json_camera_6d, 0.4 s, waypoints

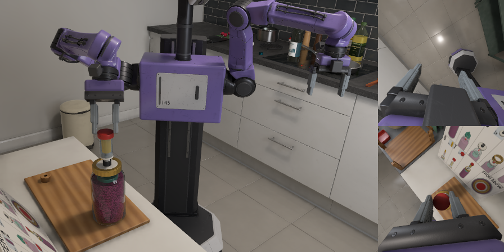R -211 8 902, 3 100 -8, -99 2 -16, 40. L 453 -115 1187, -6 90 42, -100 -5 -3, 94. Base. Camera 687, 6 -90 -42
{"right": {"position": [-0.211, 0.008, 0.902], "rotation": [0.160, -0.083, -0.984, -0.987, 0.017, -0.162], "gripper": 0.040}, "left": {"position": [0.453, -0.115, 1.187], "rotation": [0.009, 0.424, -0.906, -0.998, -0.046, -0.032], "gripper": 0.094}, "base": [0.000, 0.000, 0.000]}

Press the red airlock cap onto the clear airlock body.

{"right": {"position": [-0.212, 0.014, 0.905], "rotation": [0.161, -0.085, -0.983, -0.987, 0.016, -0.163], "gripper": 0.030}, "left": {"position": [0.453, -0.115, 1.187], "rotation": [0.009, 0.424, -0.906, -0.998, -0.047, -0.032], "gripper": 0.094}, "base": [0.000, 0.000, 0.001]}
